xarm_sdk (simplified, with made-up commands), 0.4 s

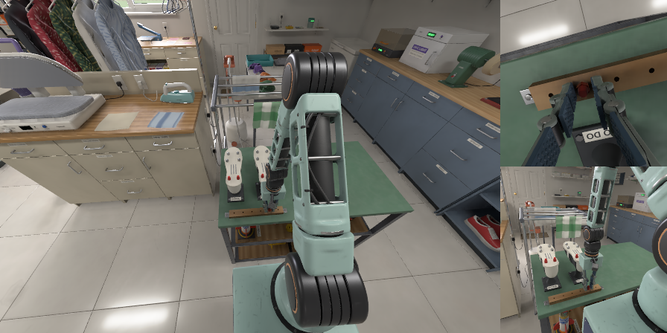R 385 -5 41, 0 0 -100, 0 100 0, 24. Base. Camera -1 128 783, 67 -6 -74, -9 -100 0
arm.set_servo_cartesian([385.4, -5.0, 41.0, -179.9, -0.2, 179.7])
arm.set_gripper_position(145)
base.move(0.0, 0.0, 0.0)

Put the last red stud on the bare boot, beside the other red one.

arm.set_servo_cartesian([384.7, -5.9, 41.1, -179.9, -0.1, 179.7])
arm.set_gripper_position(0)
base.move(-0.1, -0.2, 0.0)
